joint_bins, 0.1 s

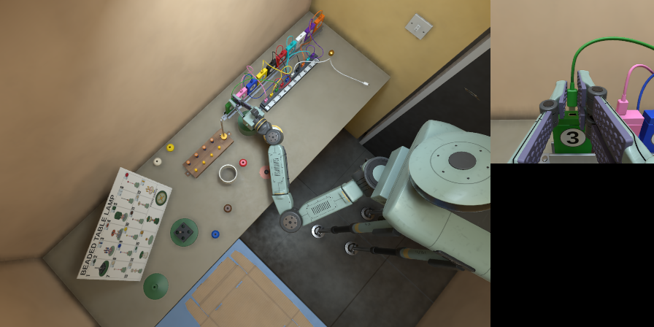R joints -63 65 86 120 0 -42 116, 879 -51 154, 97 -26 -3, -26 -97 -2, 12. Torso joints 610. Base. Camera 563 445 1440, 10 -21 -97, -87 -49 1

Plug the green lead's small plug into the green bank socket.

129 127 129 126 130 129 128 0 128 128 128 128
